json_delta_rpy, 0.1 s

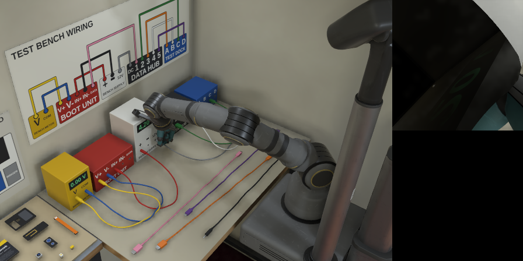R 562 73 34, 5 26 -96, 3 -97 -26, 0, tips 15 34 90, 16 45 91, 5 37 53. Base. Camera -228 942 995, 48 -64 -61, -79 -61 2

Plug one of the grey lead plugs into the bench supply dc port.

{"arm": {"position": {"x": 0.9, "y": 0.2, "z": 0.2}}}
